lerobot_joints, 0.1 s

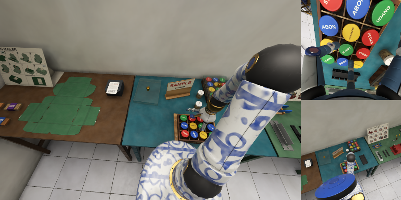R joints 25 26 3 133 -4 22 -4, 367 -126 91, 0 0 -100, 97 -25 0, 110, tips 0 -39 145, 97 56 128, -34 20 146. Torso joints 581. Base. Camera 13 157 795, 58 5 -81, 8 -100 0
{"j1.pos": 25.4, "j2.pos": 25.6, "j3.pos": 3.4, "j4.pos": 132.8, "j5.pos": -4.0, "j6.pos": 21.6, "j7.pos": -3.9, "grip.pos": 78, "thumb_x.pos": 0.0, "thumb_y.pos": -38.9, "thumb_z.pos": 145.5, "index_x.pos": 96.6, "index_y.pos": 55.9, "index_z.pos": 127.5, "middle_x.pos": -33.6, "middle_y.pos": 19.6, "middle_z.pos": 146.4, "t1.pos": 581.2, "forward.pos": 0.0, "left.pos": 0.0, "turn_left.pos": 0.0}

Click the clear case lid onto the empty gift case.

{"j1.pos": 24.7, "j2.pos": 25.5, "j3.pos": 3.7, "j4.pos": 132.6, "j5.pos": -3.7, "j6.pos": 22.1, "j7.pos": -3.5, "grip.pos": 77, "thumb_x.pos": 0.0, "thumb_y.pos": -40.8, "thumb_z.pos": 146.0, "index_x.pos": 85.2, "index_y.pos": 49.2, "index_z.pos": 135.4, "middle_x.pos": -35.7, "middle_y.pos": 20.6, "middle_z.pos": 146.3, "t1.pos": 581.2, "forward.pos": 0.0, "left.pos": 0.2, "turn_left.pos": 0.0}
